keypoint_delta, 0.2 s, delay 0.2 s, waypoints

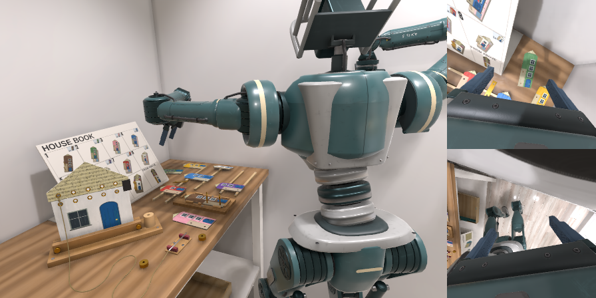R 499 127 935, 0 100 0, 100 0 9, 110. L -271 262 1135, -42 91 7, 15 0 99, 110. Base. Camera 438, -1 27 96, 100 5 0

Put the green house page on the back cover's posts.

R500500500 L498554529494500461506499540 B500500500
